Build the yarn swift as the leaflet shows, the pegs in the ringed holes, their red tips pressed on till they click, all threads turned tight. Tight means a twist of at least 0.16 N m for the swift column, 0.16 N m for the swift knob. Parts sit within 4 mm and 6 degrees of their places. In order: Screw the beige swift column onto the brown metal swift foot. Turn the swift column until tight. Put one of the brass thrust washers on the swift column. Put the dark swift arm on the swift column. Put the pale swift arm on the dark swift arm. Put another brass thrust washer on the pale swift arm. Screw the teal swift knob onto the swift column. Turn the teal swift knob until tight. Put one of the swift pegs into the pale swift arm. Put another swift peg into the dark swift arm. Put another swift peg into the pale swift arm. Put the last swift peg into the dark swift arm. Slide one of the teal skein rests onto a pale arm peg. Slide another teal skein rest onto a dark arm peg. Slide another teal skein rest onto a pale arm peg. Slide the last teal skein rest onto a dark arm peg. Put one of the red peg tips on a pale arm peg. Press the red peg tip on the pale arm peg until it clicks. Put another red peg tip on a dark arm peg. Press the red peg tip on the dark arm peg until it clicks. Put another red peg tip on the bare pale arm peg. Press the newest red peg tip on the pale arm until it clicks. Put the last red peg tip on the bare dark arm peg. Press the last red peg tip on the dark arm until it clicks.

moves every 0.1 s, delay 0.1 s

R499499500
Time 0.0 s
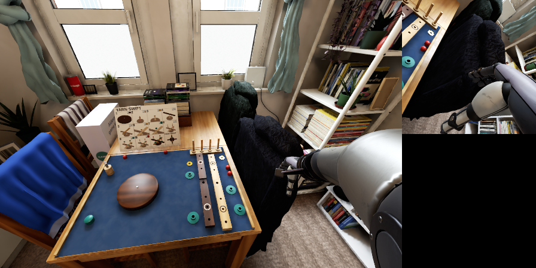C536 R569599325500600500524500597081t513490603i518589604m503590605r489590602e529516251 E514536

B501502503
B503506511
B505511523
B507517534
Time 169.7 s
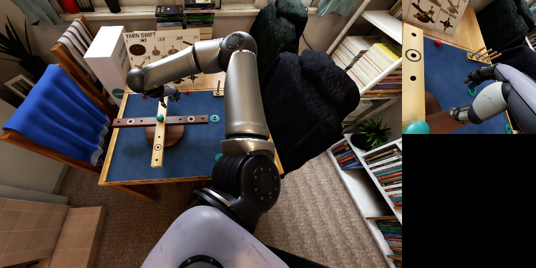C559 R476621368499600500567500574047t512510604i520569605m505569605r492534555e528552334 E448559

R558506545500496499500
R559506545500496500500
R558506545501496500500
R558506545501496499500
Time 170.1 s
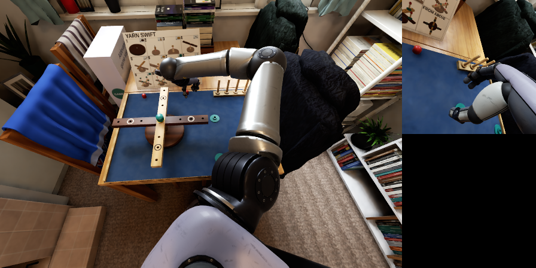C559 R495623383499600499564501577046t512510604i520569605m506569605r492534555e546561332 E448559

R558506545501497499500
R558506545500497499500
R559506545500496500500
R559505546501496500500
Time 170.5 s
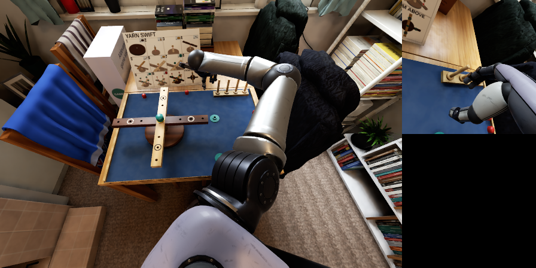C559 R516625399500600499560501580046t512510604i520569605m506569605r492534555e556569328 E448559

R557505545501496500500
R554506543501497499500
R544510535501497499500
R531513526
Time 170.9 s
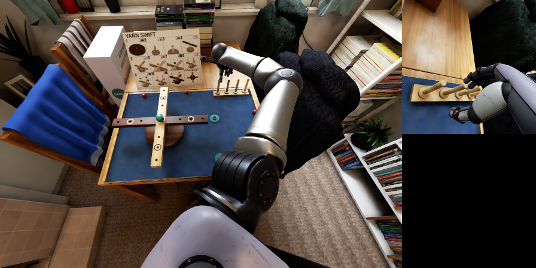C559 R536629415500600499557501582046t512510604i520569605m506569605r492534555e555569329 E448559

R517510515
hold
hold
R499499499
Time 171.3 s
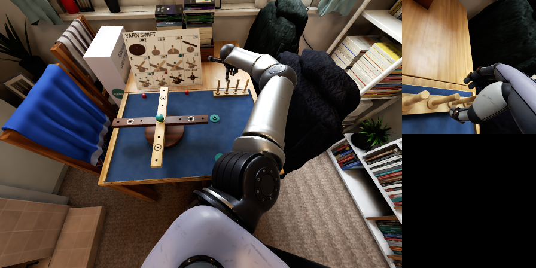C559 R540632419500600500556500583046t512510604i520569605m506569605r492534555e553568330 E448559

hold
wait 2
R498498499
R498498498
hold
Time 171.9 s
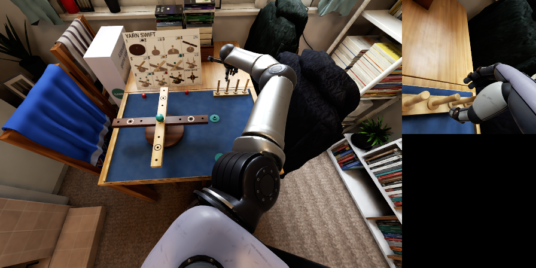C559 R540632419500600500556500583046t512510604i520569605m506569605r492534555e552568330 E448559

hold
hold
R500505499t500505500i500492500m500492500
R500511499i500490500m500490500
R500515499t500505500i500495500m500495500
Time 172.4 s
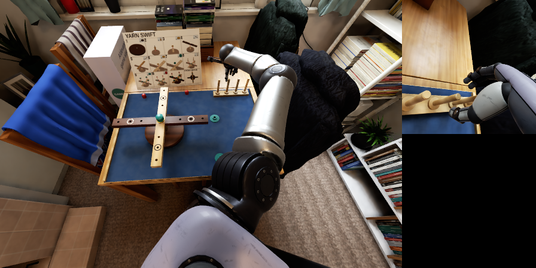C559 R540633419500600500556500583041t512512604i520565606m506565605r492534555e552568330 E448559

R500517499t500504500i500496500m500496500
R500519499t500504500i500498500
R500521499t500504500
R499521499t501500500
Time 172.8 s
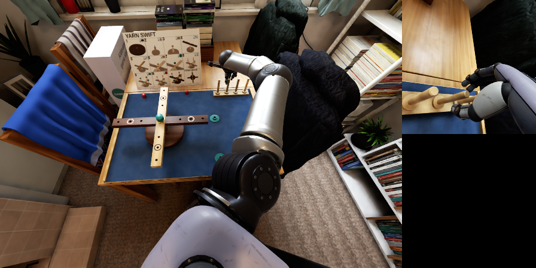C559 R540641419500600500556500583030t512517604i520559606m506559605r492534555e549569332 E448559

R499519499t501506499i499496499m500496499r500500499
R499512499t500502500i500499500m500499500r500500501
Rt500506499i500497499m500497499r500501500
Rt499500500i500502500m500502500r500500501
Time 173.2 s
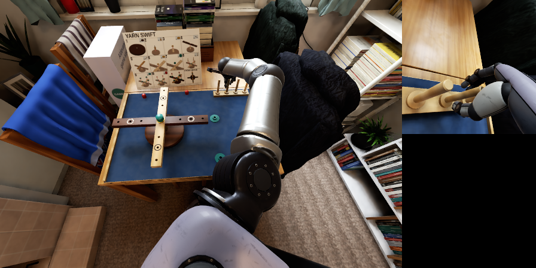C559 R540646419500600500556500583024t513521604i520557605m506557605r492534556e546570333 E448559

hold
Rt500498501m500502501
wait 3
R501499499
hold
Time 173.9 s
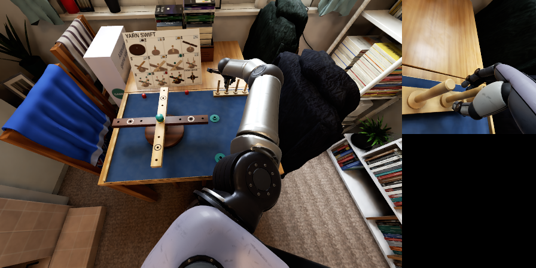C559 R540646419500600500556500583026t513520605i520559605m506559605r492534556e546570333 E448559

hold
hold
Rt500506500i500497501m500495500
Ri500496501
Rt500506500i500495500m500494500
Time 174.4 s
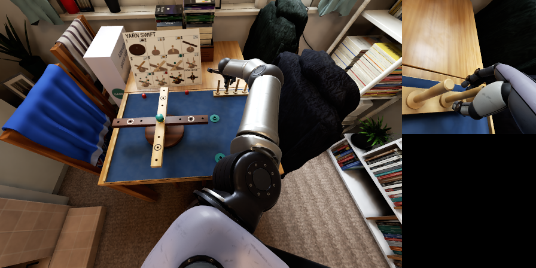C559 R540646419500600500556500583023t513522605i520558606m506557606r492534556e546570333 E448559

Rt500505500i500493500m500494500
Rt500505500i500493500m500494500
Rt500505500i500494500m500494500
Rt500505500i500493500m500494500
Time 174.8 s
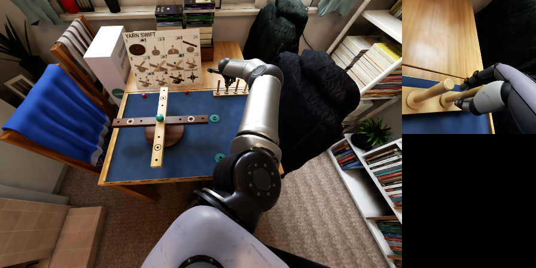C559 R540646419500600500556500583009t513528605i520550606m506550606r492534556e546570333 E448559

Rt500501499i500493499m500499499
Rt500504499i500497499m500498499r500500499
Rt500507497m499497498r500500498
Rt501508498r500500497
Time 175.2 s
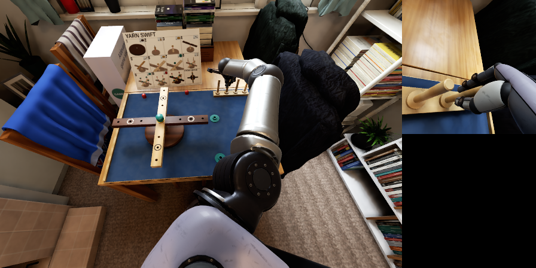C559 R540646419500600500556500583006t513529605i520547606m506548606r492534555e546570333 E448559

hold
Rt500505499i499497499r500500498
hold
hold
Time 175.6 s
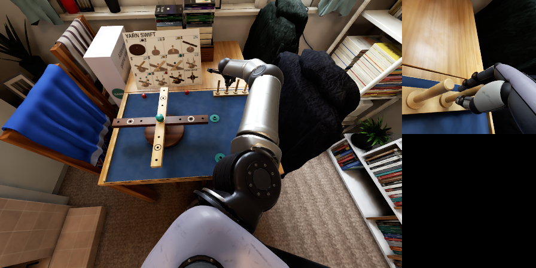C559 R540646419500600500556500583005t513530605i520547606m505548606r492534553e546570333 E448559

R500486498r500501499
R500472499
R499457499
R498447498
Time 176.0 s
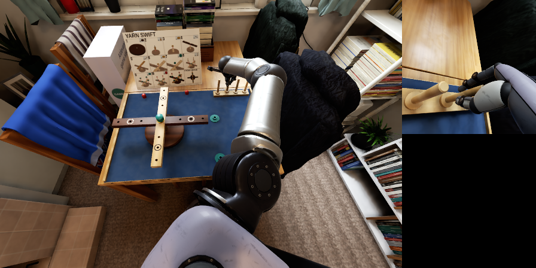C559 R540640419500600500556500583005t513530605i520547606m505548606r492535552e550568331 E448559

R492439496500498500500
R483438492500495500500
R464455485500489500500
R445475478500483500500
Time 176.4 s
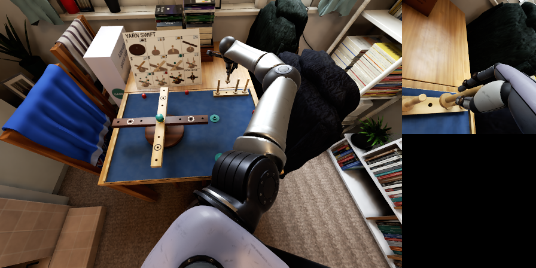C559 R536619418500600500553500585005t513530605i520547606m505548606r492535551e556568328 E448559

R432490473500480499500
R428496472500478500500
R427498471499478500500
R427499471499478500500e483485507
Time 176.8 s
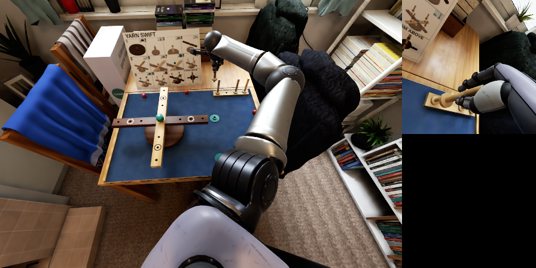C559 R513615409500600500530499595005t513530605i520547606m505548606r492535551e555566329 E448559

R427499471499478500500
R427499471500478501500
R427498471500478501500
R428498471500478501500
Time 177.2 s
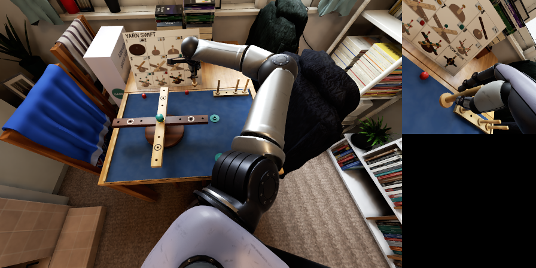C559 R486615398501600500503500600005t513530605i520547606m505548606r492535551e546559332 E448559

R429498472499479501500
R433499473499480501500
R444505478500483501500
R459511483500487501500
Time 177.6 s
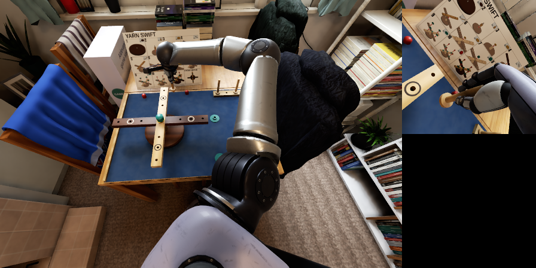C559 R461615389500600500477500597005t513530605i520547606m505548606r492535551e532553334 E448559

R477510490
R490505495500497500500
hold
R500499499
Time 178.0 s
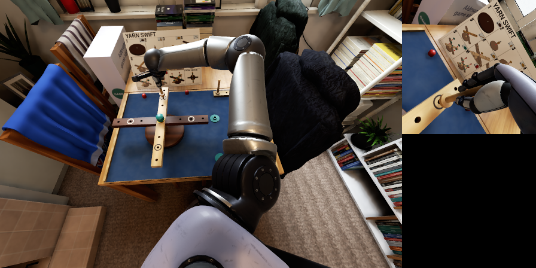C559 R453618385500600500468500595005t513530605i520547606m505548606r492535551e527553334 E448559

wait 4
R501499500
hold
hold
hold
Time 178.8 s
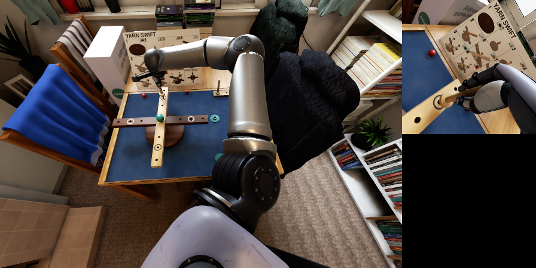C559 R453618386500600500468500595005t513530605i520547606m505548606r492535551e528553334 E448559

R500501499
R499504498
R499507498
R499508499
R500510499
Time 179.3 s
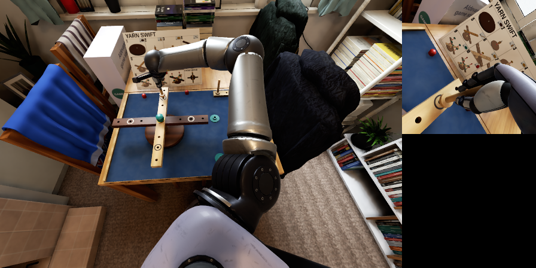C559 R453620386500600500468500595005t513530605i520547606m505548606r492535551e527553335 E448559

R500512499
R500509499
R500504499
hold
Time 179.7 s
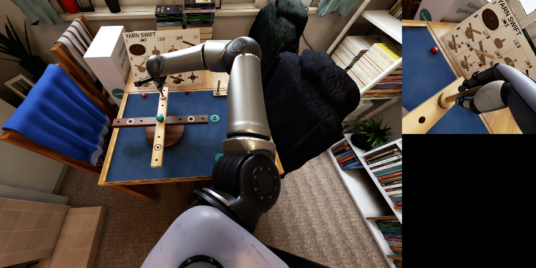C559 R453624386500600500468500595005t513530605i520547606m505548606r492535551e526554335 E448559

hold
Rt500504499m500498499
R500498499t500501500i500499500m500499500
R500497499t500499500i500501500m500501500
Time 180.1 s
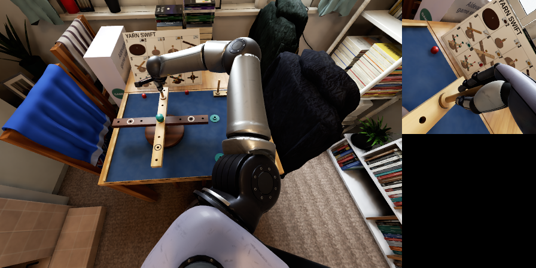C559 R453624386500600500468500595006t513529605i520547606m505548606r492535551e526554335 E448559

R500494499t500498500i500502500m500502500
R500485499t500497500i500504500m500504500
R501472499t500496500i500505500m500505500
R505457501500501500500t500492500i500510500m500509500r500500502e512492497
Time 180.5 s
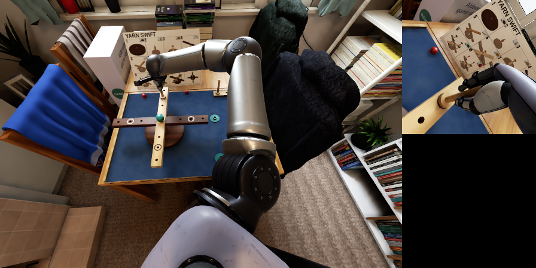C559 R453621386500600500468500595011t513527605i520550606m505551606r492535551e527553334 E448559

R513449504500503500500r500499503
R530459512500506500500
R548478520500509500500i500502499r500499502
R559500524500512500500
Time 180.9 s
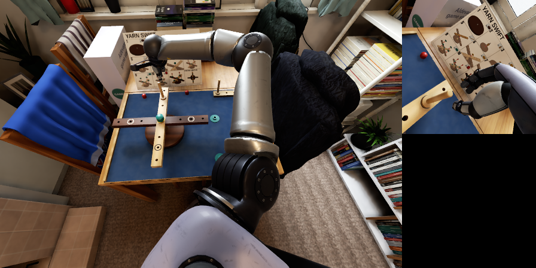C559 R460606389500600500473500596026t513520605i520559606m505558606r492534554e536552333 E448559

R562514526500513499500r500500501
R561521525500513499500
R560524525500512499500
R561524525500512500500
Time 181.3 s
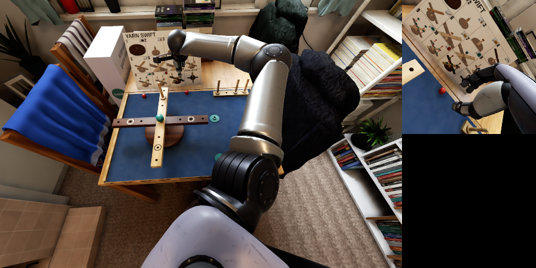C559 R482610399500600500489500599027t512520605i520559605m505559606r492534555e548560331 E448559

R561524526500513500500
R561524526500513500500
R560523525501513500500
R559524524501512499500
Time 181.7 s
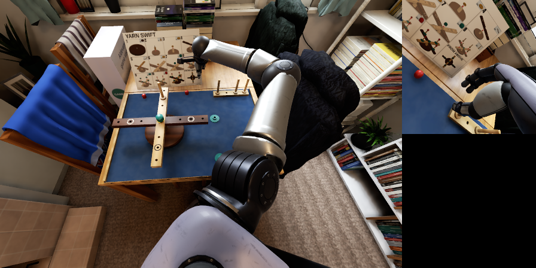C559 R507621410499600499506501600027t512520605i520559605m505559606r492534555e555567329 E448559

R555525523501511499500
R545525519500509499500
R533523513500507499500
R518514507501504500500
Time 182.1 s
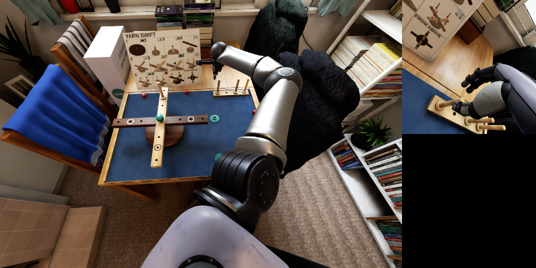C559 R523629416500600499517501598027t512520605i520559605m505559606r492534555e555569329 E448559

R507506502
hold
hold
hold
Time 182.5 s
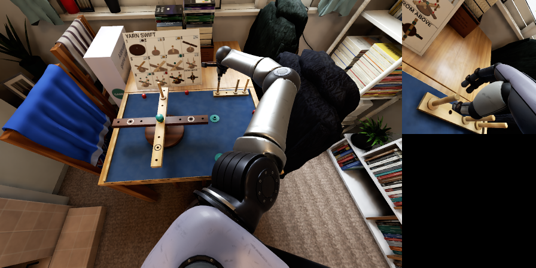C559 R527632418500600500520500598027t512520605i520559605m505559606r492534555e555569329 E448559

hold
hold
R499499499
R498499499
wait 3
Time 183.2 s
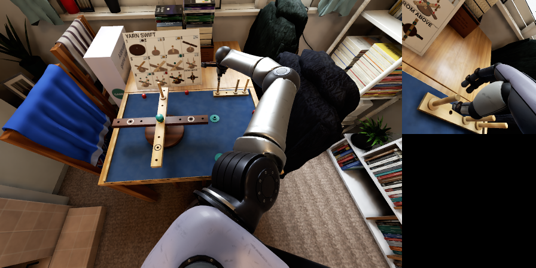C559 R526632418500600500520500598027t512520605i520559605m505559606r492534555e555569329 E448559

R500510498
R500521498
R500529499
R500529499
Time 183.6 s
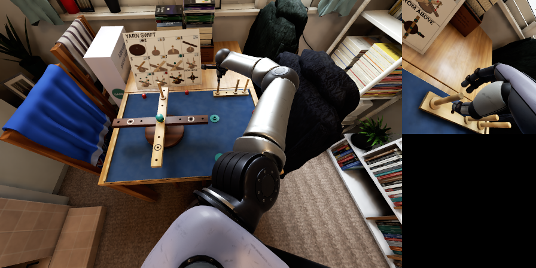C559 R526637418500600500520500598027t512520605i520559605m505559606r492534555e553569330 E448559

R500525499
R500519499
R499511499
hold
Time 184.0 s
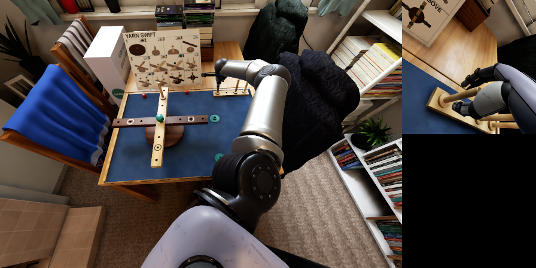C559 R526646418500600500520500598027t512520605i520559605m505559606r492534555e549569332 E448559

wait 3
R500499499
hold
R501499499
hold
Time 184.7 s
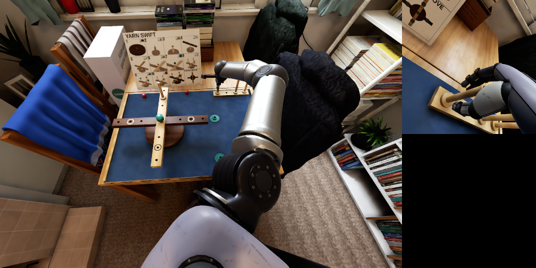C559 R526646418500600500520500598027t512520605i520559605m505559606r492534555e548569332 E448559

hold
hold
Rt500506499i500497500m500495499
Rt500507499i500496500m500494499
hold
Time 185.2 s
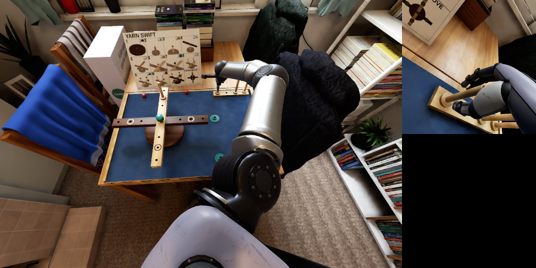C559 R527646418500600500520500598018t513525604i520556605m505554605r492534555e549569332 E448559

Rt500504500i500496500m500495500
Rt500503500i500496500m500496500
Rt500503500i500496500m500496500
Rt500504500i500496500m500495500
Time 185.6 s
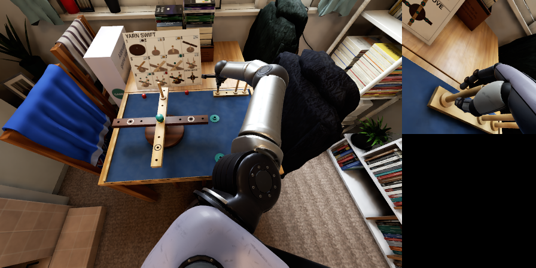C559 R527646418500600500520500598010t513528604i520552605m505549605r492534555e549569332 E448559

Rt500504500i500496500
Rt500504500i500496500m500496500
Rt500499500i500495500m501500500
Rt500504499i499499500m500499499
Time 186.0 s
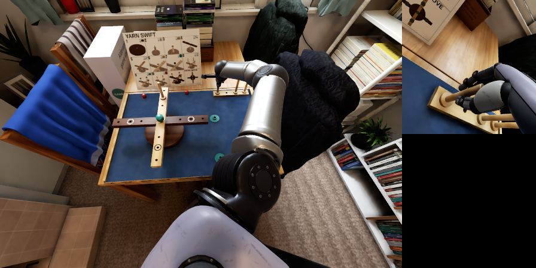C559 R527646418500600500520500598006t513529605i521549606m505547606r492534555e549569332 E448559

Rt500505498m500499499r500500498
Rt501507498i499499499m500497499
Rr500500497
Rt500505499i499497499
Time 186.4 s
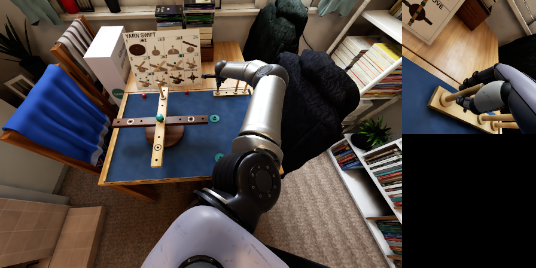C559 R527646418500600500520500598005t513530604i520549606m505547605r492534553e549569332 E448559

hold
Rr500501499
hold
R499497499
R497488498500499500500
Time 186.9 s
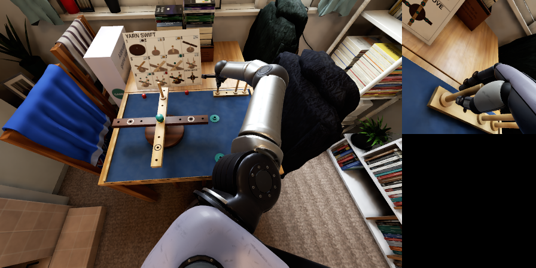C559 R526646418500600500520500598005t513530605i520549606m505547605r492535551e549569332 E448559

R493479494500498500500
R481476486500494500500
R467478476500489500500
R452478468500485500500
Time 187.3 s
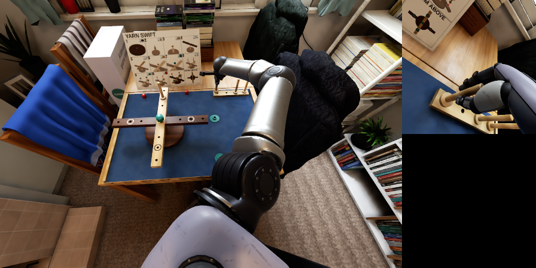C559 R518638412500600500511500599005t513530605i520549606m505547605r492535551e554570329 E448559

R444477463500483500500
R440475461500481500500
R439475460500481500500
R439475460499481500500
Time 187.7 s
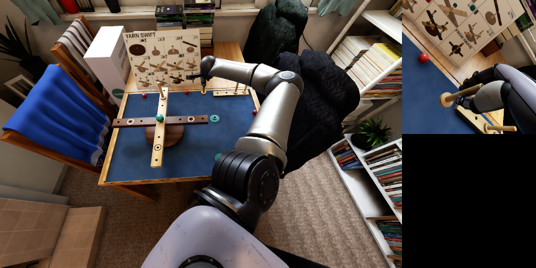C559 R500631400500600500490500600005t513530605i520549606m505547605r492535551e558571328 E448559

R439476460499481500500
R439476460499480500500e483483508
R439476460500480500500
R439476459500480501500
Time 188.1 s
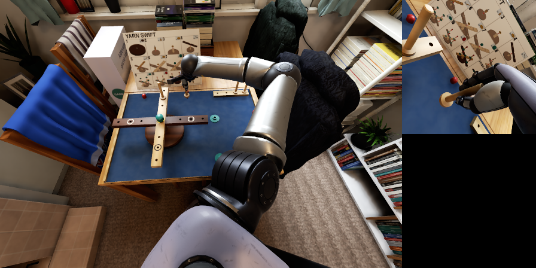C559 R478622386501600500466500594005t513530605i520549606m505547605r492535551e552564330 E448559

R439475460500481501500
R439476460499481500500
R439475460500481500500
R439476459500481500500
